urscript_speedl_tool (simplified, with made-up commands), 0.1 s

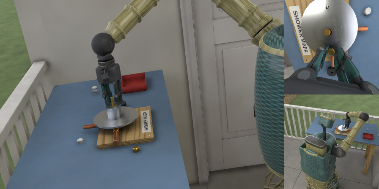R -202 606 1384, 0 100 -1, -94 0 34, 28. Base. Camera 702, -6 39 92, 99 15 0

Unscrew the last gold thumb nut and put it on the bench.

speedl(in_tool([0.002, -0.003, 0.040, 0.00, 0.00, 0.00]), a=5)
rq_move(192)
set_base([0.000, 0.000, 0.00])
